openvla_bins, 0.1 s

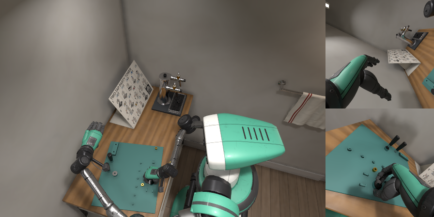R -68 433 1310, -2 64 76, -95 -25 18, 27, tips 15 23 125, 24 65 126, 6 63 125, -10 41 66, -21 39 60. L -323 139 1084, -26 2 97, -40 91 -13, 96, tips 15 12 123, 21 -106 124, 4 -106 125, -13 -107 122, -28 -104 102. Base. Camera 2084, 2 -65 -76

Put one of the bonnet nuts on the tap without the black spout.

128 128 127 128 128 128 24 128 132 127 128 126 128 128 127 128 128 128 127 128 128 127 128 128 128 128 128 128 255 128 128 128 128 128 128 128 128 128 128 128 128 128 128 128 128 128 128
